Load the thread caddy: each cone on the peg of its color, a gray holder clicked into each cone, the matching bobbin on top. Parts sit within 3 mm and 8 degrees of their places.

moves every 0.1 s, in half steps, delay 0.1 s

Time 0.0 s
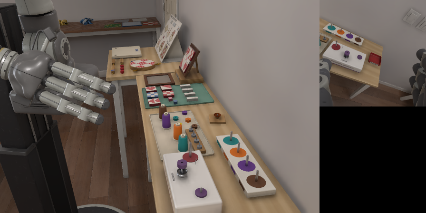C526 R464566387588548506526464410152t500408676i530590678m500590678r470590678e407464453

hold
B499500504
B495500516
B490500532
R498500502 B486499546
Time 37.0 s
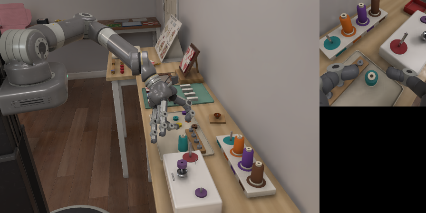C526 R517632464554568450432500427046t500464658i530625657m500534660r470624657e416561570

R498526499
hold
hold
hold
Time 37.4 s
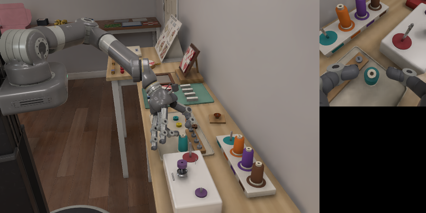C526 R517637464554568450432500427046t500464658i530625657m500534660r470624657e416567570

R501518498t500503500m500496500
R501536498m500495500
R502542499t500503500
R500536500t500506500m500495500
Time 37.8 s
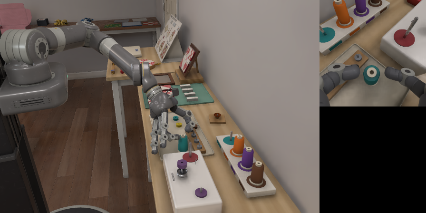C526 R518642464554568450432500427040t500466658i530625657m500530660r470624657e416570570

R498526499m500495501
R500516500t500505500
Rt500504500m500495500
Rt500499499m500499499
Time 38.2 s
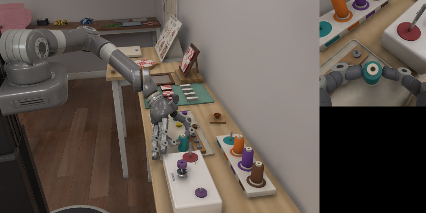C526 R518647464554568450432500427031t500471658i530625657m500525661r470624657e416575569

Rt500501498i500499501m500495497r500498502
Rt500503497i500495505m500491495r500495504
R500494500t500506497i500491508m500488495r500493506
R500486500i500491507m500490496r500492506
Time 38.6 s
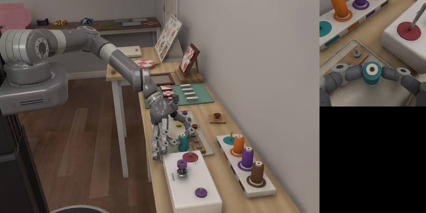C526 R518647464554568450432500427028t500471657i530622660m500523659r470621659e416575569

R500470500t500507498i500492506m500489496r500492506
R504454499i500492506r500492506
R524440503502498501500i500492505r500492505e519452499
R548434505502496501500i500492505r500492505
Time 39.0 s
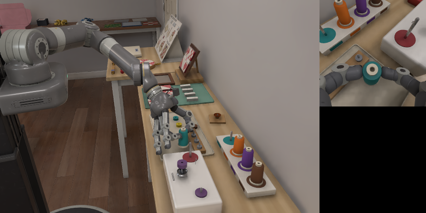C526 R518639464554568451432500426027t500472657i530612667m500523660r470612667e416570570

R571444508500494500500r500492505
R587456510498494499500i500493504r500492505
R594466512500492500500r500492504
R598470513500492500500i500494503r500491504
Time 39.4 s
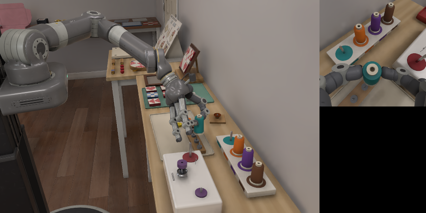C526 R535628466556568453436500423027t500472657i530603673m500523660r470603672e426559567

R596476513500492500500e554490472
R596480515501492498500
R588496513501492498500i500497501r500498501
R574514511501492498500
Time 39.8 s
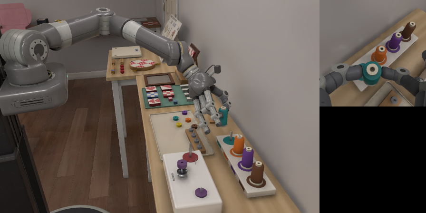C526 R557623469558568456440500420027t500472657i530598675m500523660r470595675e439555560

R542532506i500497501
R512538503
R498526501
hold
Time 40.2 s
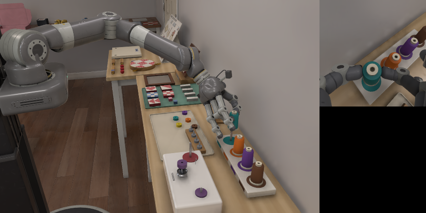C526 R564629470560568458442500418027t500472657i530595676m500523660r470594676e445559556

hold
hold
hold
R498504499
R496510499
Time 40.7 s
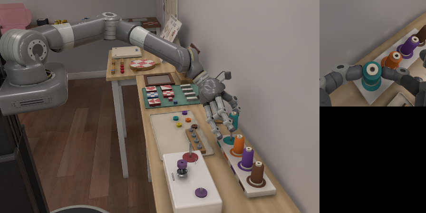C526 R564630470560568458442500418027t500472657i530595676m500523660r470594676e445560556

R498520499e498518501
R500530500e501528498
R500536500
R500538500
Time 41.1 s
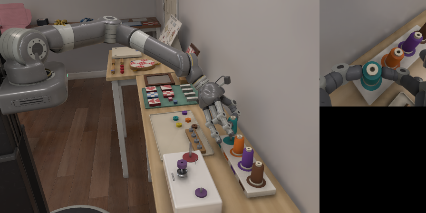C526 R564635470560568458442500418027t500472657i530595676m500523660r470594676e445563556

R498534499
R498524499
R500512500
hold
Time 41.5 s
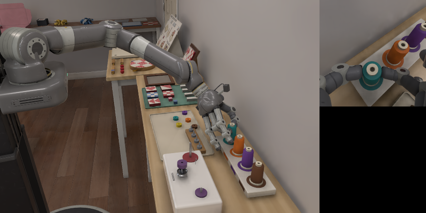C526 R564642470560568458442500418027t500472657i530595676m500523660r470594676e445568555

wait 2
R500500500t500503499m500494498
Rt500499500m500499500
Rt500498500m500501500
R500496500t500497500m500503500
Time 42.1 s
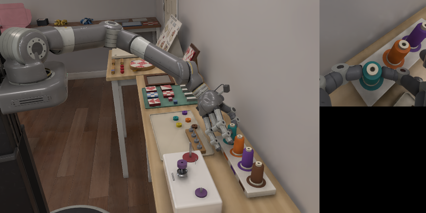C526 R564642470560568458442500418028t500471657i530595676m500523660r470594676e445568555

R500482500t500496500m500504500
R498468501501502502500t500496500i500508496m500506499r500509496
R482466512509508507500t500498500i500519490r500516492
R465472521513514512500i500520488m500503500r500517491
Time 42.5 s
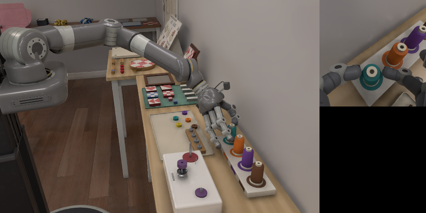C526 R564638470559569458442500418036t500468657i530596675m500528660r470596675e445565555

R455482527516518517500i500516489r500516490
R452492530520520518500t500500501i500511491r500515489
R452500530522520519500i500509493r500512491
R452502530521520521500i500506495e496472501
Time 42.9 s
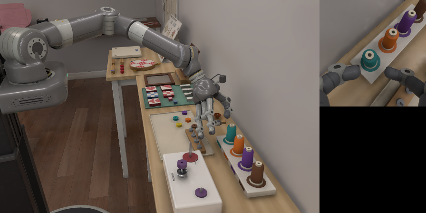C526 R554634476547579461432503427040t500467657i530618662m500531660r470617664e443553557

R451504532521522521500i500504497r500503497
R451506532521522521500r500501499
R452506530521520521500r500503498
R451506527521520521500r500504496
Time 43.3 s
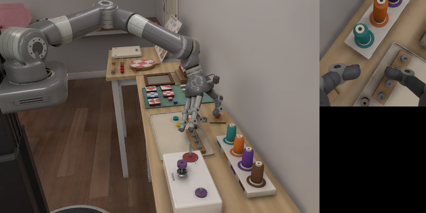C526 R543635483529590468421504439040t500467658i530625657m500531660r470622660e443547557

R450510529521520521500r500502498
R452514530521520521500
R457526527520518518500
R462538523516516517500
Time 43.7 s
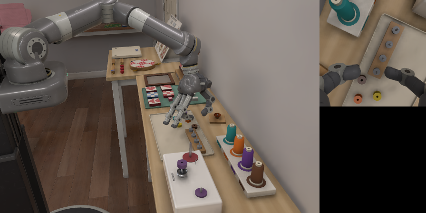C526 R532637490512597479412501452040t500467658i530625657m500531660r470625657e444540554

R478542512
R493540504503502503500
R498524499
R500508500
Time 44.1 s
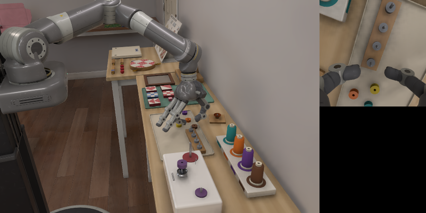C526 R527646493504599486409497458040t500467658i530625657m500531660r470625657e447542553

hold
hold
R501518498t500505500m500496500
R501536498t500506500m500495500
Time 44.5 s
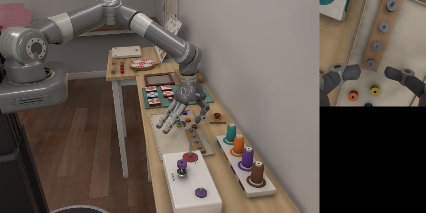C526 R527647493504599486409498458040t500467658i530625657m500531660r470625657e447543553

R502536499m500495500e506530500
R502526501t500504500m500495500
R498514499m500495500
Rt500503500m500495500
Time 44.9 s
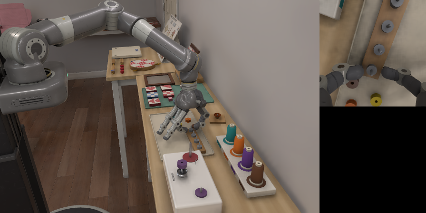C526 R527654493503599486409497458028t500473658i530625657m500525660r470625657e448548553

Rt500503500m500495500
Rt500504500m500495500
R500502500m500495500
Rt500504499m500495500
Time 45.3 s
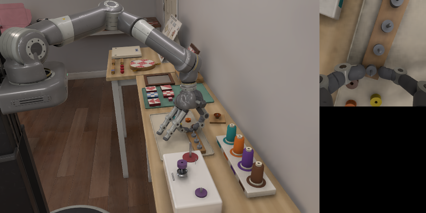C526 R527654493504599486409498458019t500476658i530625657m500519660r470625657e448548553

Rt500504500m500495500
R500500500499500502500t500499500m500499500
R500494500t500503498i500498501m500494496r500497503
R500486500t500507495i500495505m500487492r500493506
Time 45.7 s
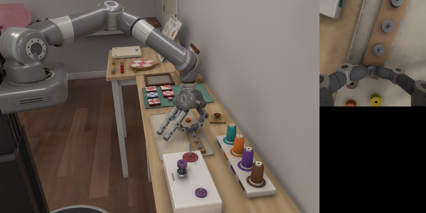C526 R527654493503599486409497458015t500477658i530625657m500516661r470625657e449548552

R500468500t500511493i500493506m500482489r500493506
R501448498t500510494i500492506m500484491r500492506
R507426490t500511495i500492506m500483491r500492506
R515414477i500492506r500492506
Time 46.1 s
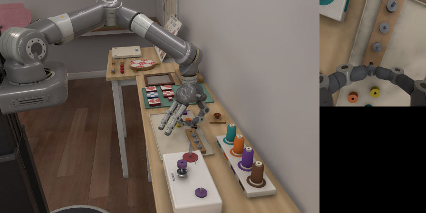C526 R527645492503599486409497458012t500479657i530616664m500514659r470616664e448543552

R532424453t500511495i500492505m500482491r500492505
R549444429i500492505m500482490r500492505
R558462415i500492505r500492505e561494438
R558472413i500492505r500492505e563502433
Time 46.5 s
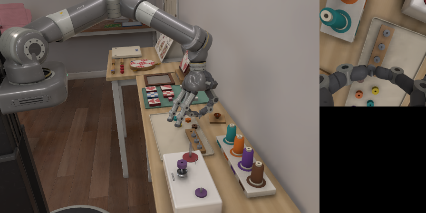C526 R535630480503599486409497458011t500479657i530607670m500514660r470607670e453534545

R558476413i500492504e560502428
R559478411501500498500e557502423
R559482411e554508420
R559484411i500496502e553516415
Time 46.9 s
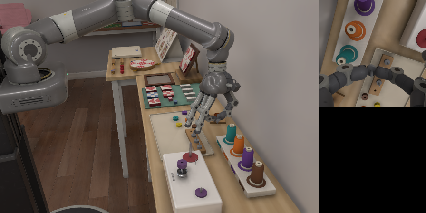C526 R548625461502599486409497458011t500479657i530598675m500514660r470600675e467535529

R558486413e549514410
R558490413e543518406
R557502416
R548516426
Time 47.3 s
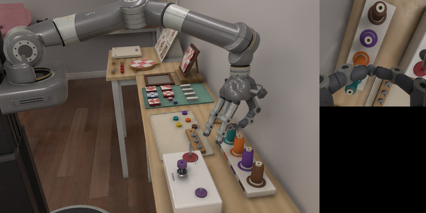C526 R561623441502599486409496458011t500479657i530595677m500514660r470600675e478539508

R529532458
R510540488
R501526504
R499510504
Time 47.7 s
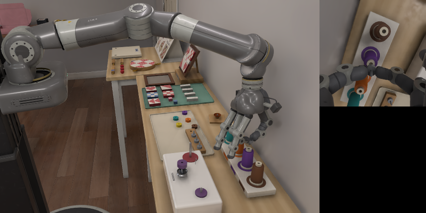C526 R567629434502599487409497458011t500479657i530595677m500514660r470600675e483545495

hold
hold
R500502500t500513493i500501499m500479486r500500499
R501504498t500519489m500471479
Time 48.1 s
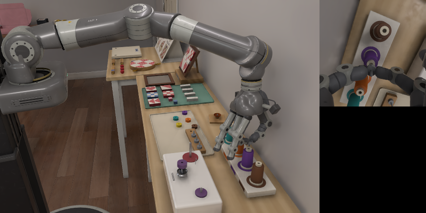C526 R567630434503599486409497458011t500479657i530595677m500514660r470600675e483546496

R501510496m500470478r500499500
R502516499t500521488m500469477r500496502
R500518500
R500520500i500499500m500468477
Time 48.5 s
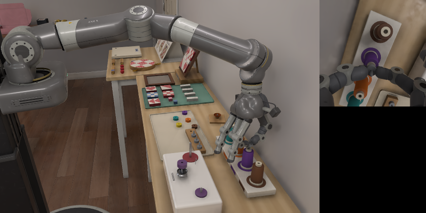C526 R567633433503599486409497458011t500480657i530595676m500514660r470597675e483547495

R498520499
R498526499
R500526500
R500530500
